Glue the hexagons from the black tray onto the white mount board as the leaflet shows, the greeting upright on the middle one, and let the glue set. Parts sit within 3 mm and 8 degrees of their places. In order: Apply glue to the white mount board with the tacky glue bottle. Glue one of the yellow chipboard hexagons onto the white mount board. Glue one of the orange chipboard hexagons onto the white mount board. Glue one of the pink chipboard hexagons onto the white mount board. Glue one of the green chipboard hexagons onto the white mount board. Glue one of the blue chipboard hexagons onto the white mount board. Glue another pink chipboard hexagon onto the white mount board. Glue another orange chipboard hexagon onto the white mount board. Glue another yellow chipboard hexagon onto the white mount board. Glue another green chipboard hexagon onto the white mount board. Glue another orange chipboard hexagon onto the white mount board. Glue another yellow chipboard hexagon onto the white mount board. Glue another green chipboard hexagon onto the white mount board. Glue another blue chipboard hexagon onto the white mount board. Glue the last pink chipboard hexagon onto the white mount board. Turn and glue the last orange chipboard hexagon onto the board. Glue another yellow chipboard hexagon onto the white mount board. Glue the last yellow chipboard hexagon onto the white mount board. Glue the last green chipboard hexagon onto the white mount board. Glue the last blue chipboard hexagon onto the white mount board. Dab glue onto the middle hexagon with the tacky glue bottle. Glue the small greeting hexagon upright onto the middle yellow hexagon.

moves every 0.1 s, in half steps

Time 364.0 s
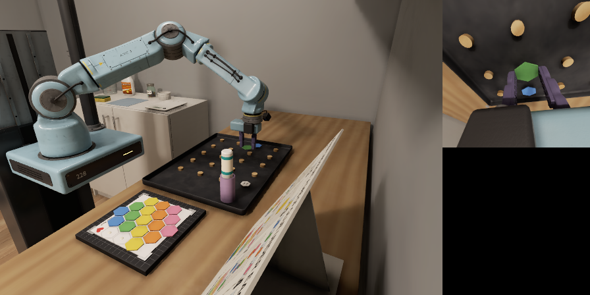C523 R524593462500600500412500547034e457502486

R439476428
R432486418
R429492418
R431498417
R433500416
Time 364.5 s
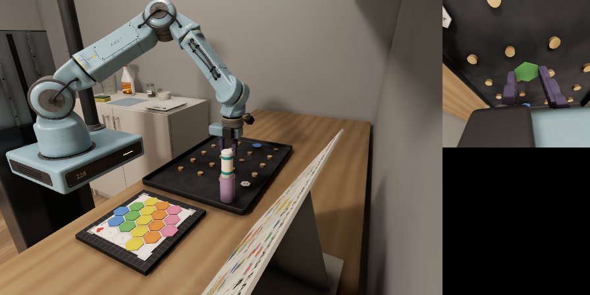C523 R507590442500600500412500547034e453488477

R432500414498502501500
R433500413e496472450
R433500413e498476445
R434500410e498476437
R435500412e497478434
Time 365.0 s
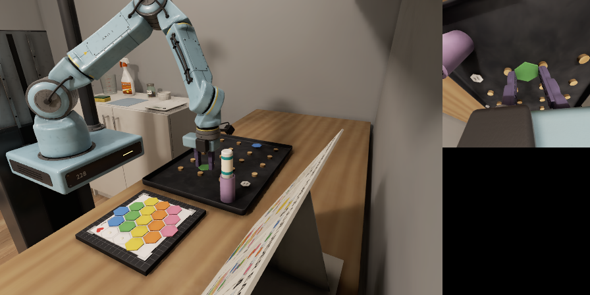C523 R487590416500600500412500548034e452480462

R436500409
R438500408
R439500410
R438500408
R438500408
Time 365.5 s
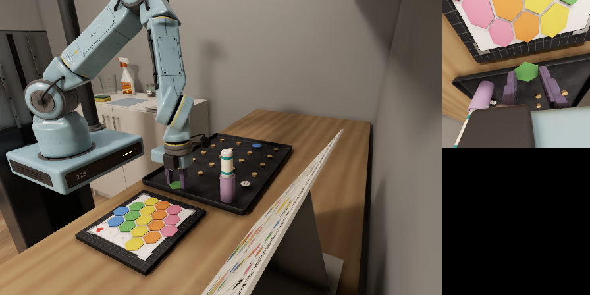C523 R472590395500600500412500548034e450475441

R439500406
R441500407
R441500407
R445502409
R449508412
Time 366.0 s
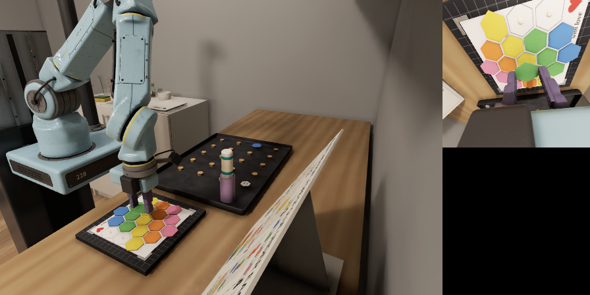C523 R456590369500600501412500548034e446475419

R454516422e493520436
R467520443
R479522464
R491516482
hold
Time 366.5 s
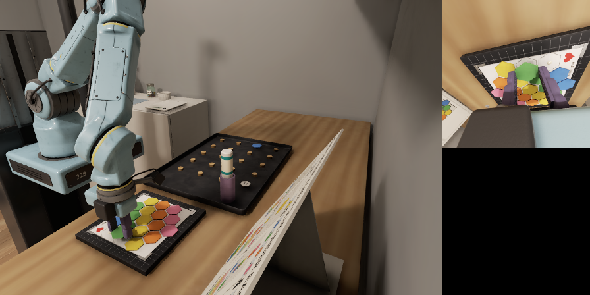C523 R448595356500600501412500548034e445480406

R500502500498500501500
hold
hold
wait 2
R499508503
R500516504500498500500
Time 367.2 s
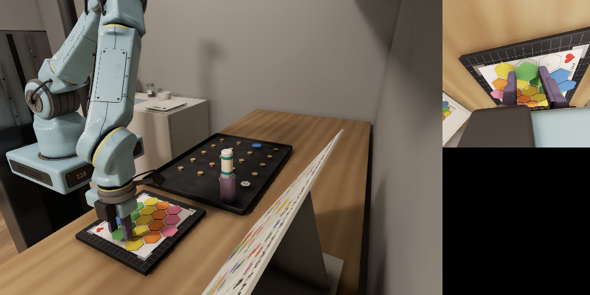C523 R448597356500600500412500548034e445480406

R501518502
R500512500
hold
hold
hold
R500502500500500500505
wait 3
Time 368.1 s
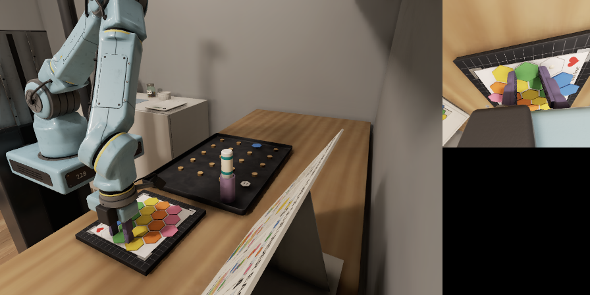C523 R448599356500600500412500547034e446482405

hold
hold
hold
hold
R500494500
R501484502500500500504
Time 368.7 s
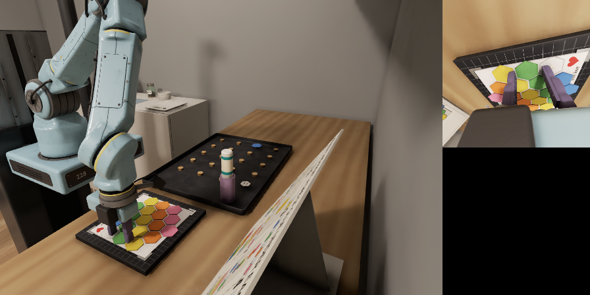C523 R448598356500600500412500547039e446481405

R509472513
R520466530
R540470554
R553478574
R558488584
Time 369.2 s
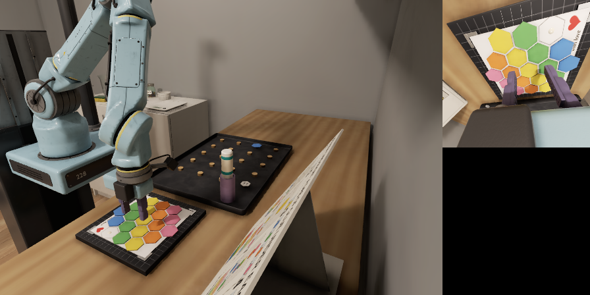C523 R455591367500600500412500547043e447476418

R561494585502500499500
R561498585
R562500587
R560502588
R562502587e515512580
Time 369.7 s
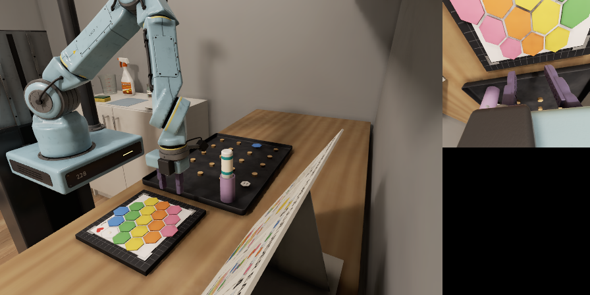C523 R472590390500600500412500547043e451476438

R562500587
R562500587
R559500586
R559500586
R561500585
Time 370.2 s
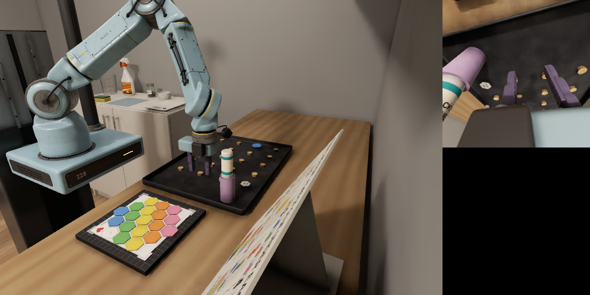C523 R487590411500600500412500547043e453480458

R561500585
R562500587
R560500588
R561500585
R558500584e503536553
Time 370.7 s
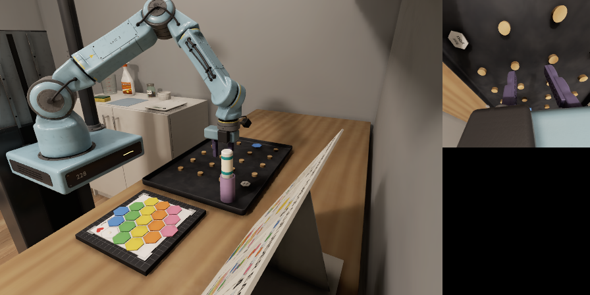C523 R505590437500600500412500547043e454487474

R559500586e504538550
R560500588e505540543
R560500584e505540536
R561500585502500499500e508544532
R559502586
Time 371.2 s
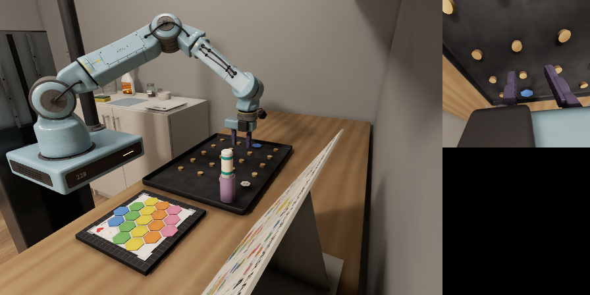C523 R521590460500600500412500548043e455498486

R559504586
R557510581500500500500
R551516570
R535522549
R522522529
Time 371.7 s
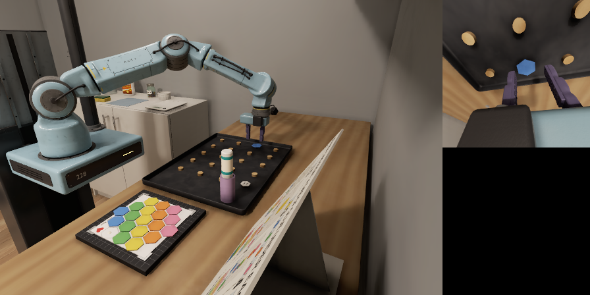C523 R534593479500600500412500548043e459513489

R512516514
hold
hold
hold
hold
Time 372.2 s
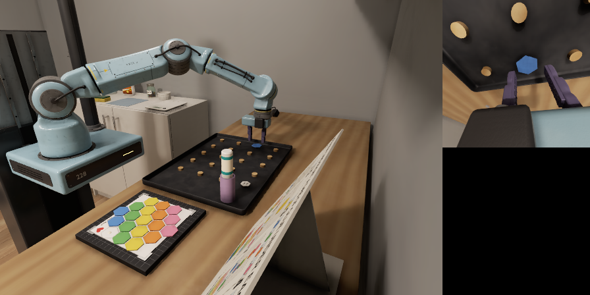C523 R537595482500600500412500548043e460516489

hold
hold
R500512500
R502524499
R502524499
R500514500
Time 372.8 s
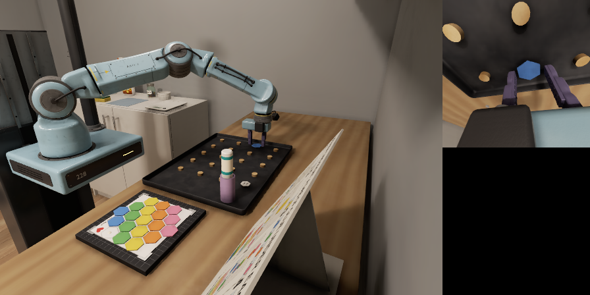C523 R537599482500600500412500548043e461518489

R498504501
R496502502
hold
hold
hold
R500500500500500500489
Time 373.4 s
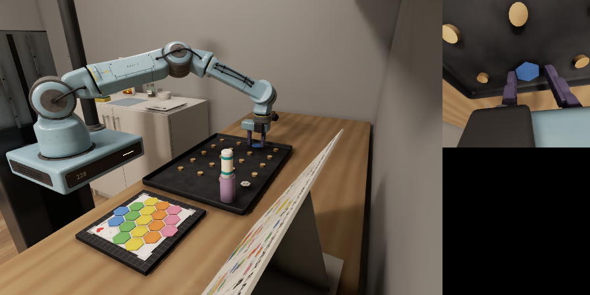C523 R536600482500600500412500548043e461518489

hold
hold
hold
hold
R500500500500500500497
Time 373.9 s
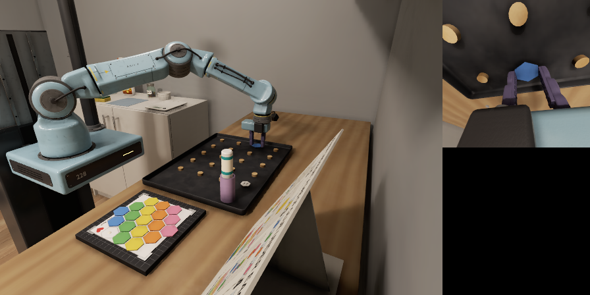C523 R536600482500600500412500548034e461518489

hold
hold
R500490500
R498480496
R488468486
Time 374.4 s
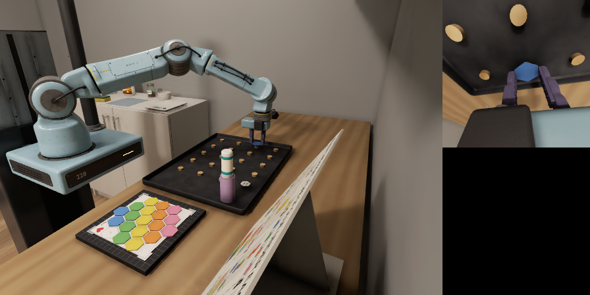C523 R536598482500600500412500548034e460516489

R478466471
R459466449
R445474430
R437484420e479438491
R434494415
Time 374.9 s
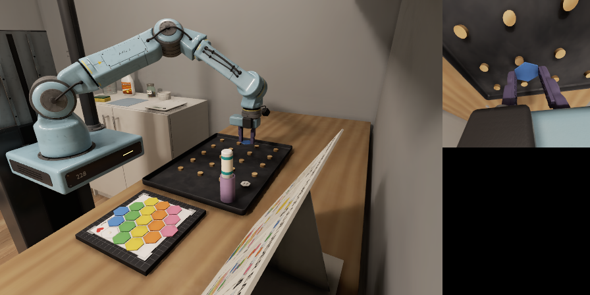C523 R523590465500600500412500548034e455500488

R435500417
R435500417
R434500415
R434500418
R434500418
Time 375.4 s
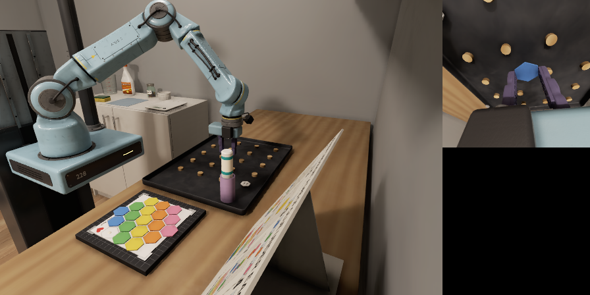C523 R504590442500600500412500547034e452488479

R434500418
R435500417
R434500415e497474447
R434500415
R434500418
